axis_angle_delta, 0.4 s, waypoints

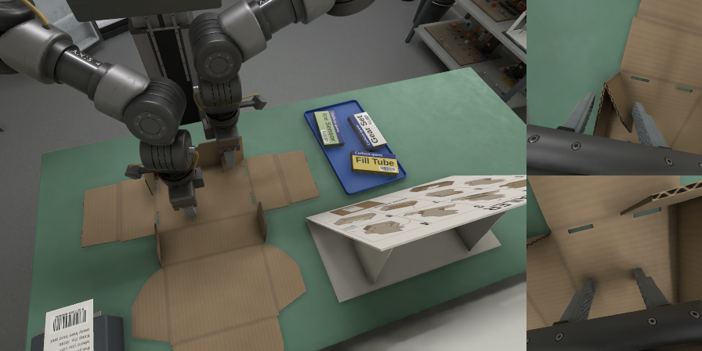R 565 2 15, 0 0 -100, -100 0 0, 59. L 472 114 51, 0 0 -100, 100 -1 0, 56. Base. Camera 872 77 629, -47 16 -87, 25 97 4

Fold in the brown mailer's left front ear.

right position: -0.1 0.0 -1.7; rotation: -0.26 0.95 -0.16 0.3; gripper: 6.0
left position: 0.3 0.1 1.9; rotation: -0.19 0.97 -0.16 0.3
base: 0.0 0.0 0.0
